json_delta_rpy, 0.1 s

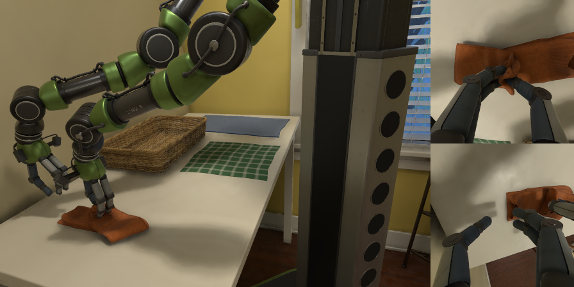R 647 -270 855, -23 20 -95, -71 63 30, 36, tips 0 -27 145, 12 26 146, -12 26 146. L 537 -152 821, -8 15 -99, 43 -89 -17, 0, tips 0 11 144, 12 -2 147, -12 -2 146. Base. Camera 512 564 1220, -36 -87 -35, -91 41 -7

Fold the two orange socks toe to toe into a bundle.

{"left": {"position": {"x": -0.3, "y": 0.4, "z": 0.0}}}
